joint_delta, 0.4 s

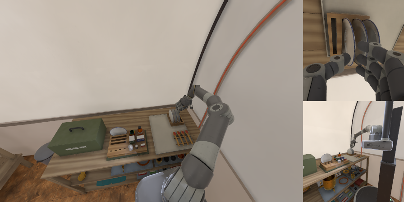R joints 61 72 54 57 -58 80 -130, 677 -367 199, 16 26 -95, 5 96 28, 12, tips 0 -19 175, 30 17 178, 0 16 178, -30 17 178. Torso joints 840. Base. Camera 22 133 959, 74 -21 -64, -27 -96 0

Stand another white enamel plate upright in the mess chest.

R490518493500501475514499t500501500i500498500m500498500r500498500 B500500500
